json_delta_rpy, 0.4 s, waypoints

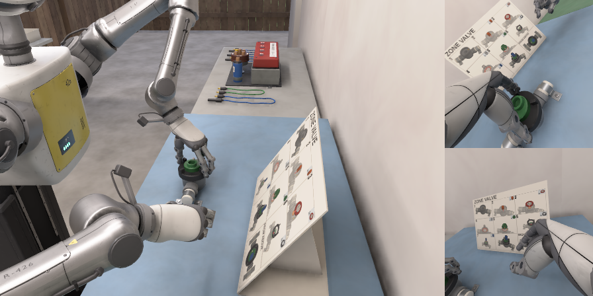R 474 -231 151, 13 75 -64, 99 -17 0, 16, tips 15 28 134, 17 74 135, 7 47 80, -11 44 71. L 431 59 76, 2 3 -100, -85 52 0, 94, tips 10 4 135, 25 -107 136, 6 -106 136, -11 -44 65. Base. Camera 551 -757 637, -3 85 -52, 100 2 -2

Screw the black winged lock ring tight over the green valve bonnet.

{"right": {"position": {"x": -0.1, "y": 0.0, "z": 0.0}, "rotation": {"roll": 0.2, "pitch": -0.3, "yaw": 0.8}, "grip": 0.17, "thumb": {"thumb_x": 0.2, "thumb_y": 0.6, "thumb_z": 0.0}, "index": {"index_x": -0.1, "index_y": -0.8, "index_z": 0.0}, "middle": {"middle_x": 0.0, "middle_y": 0.0, "middle_z": -0.3}, "ring": {"ring_x": 0.0, "ring_y": 0.0, "ring_z": 0.1}}, "left": {"position": {"x": 1.7, "y": -1.7, "z": 2.4}, "rotation": {"roll": 0.1, "pitch": 0.1, "yaw": 29.6}, "grip": 0.99, "thumb": {"thumb_x": -0.2, "thumb_y": 4.6, "thumb_z": -1.3}, "index": {"index_x": 0.0, "index_y": -3.0, "index_z": 0.0}, "middle": {"middle_x": 0.0, "middle_y": -5.0, "middle_z": 0.0}, "ring": {"ring_x": 0.0, "ring_y": 1.1, "ring_z": 6.1}}, "base": {"forward": 0.1, "left": 0.3, "turn_left": 0.0}}
